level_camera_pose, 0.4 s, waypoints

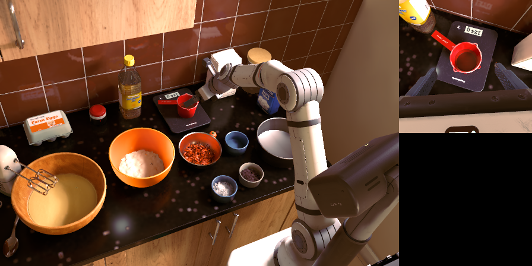R 106 1085 1154, -43 82 38, 66 0 75, 110. Camera 1229, 8 74 66, 99 -10 0
R527771538457582538566500575110

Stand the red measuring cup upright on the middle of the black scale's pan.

R527770538457582538566500575110
